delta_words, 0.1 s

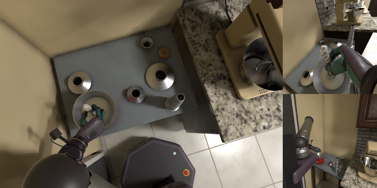R -194 808 79, -26 71 66, 92 -2 39, 17, tips 15 29 124, 24 61 125, 6 61 125, -10 43 56, -22 42 51. Base. Camera 1803, 0 98 17, 100 0 0

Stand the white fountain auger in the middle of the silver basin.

R down 4 near 1 close 15t502520493i497489496m500492497r500500500l501499501 B500500500
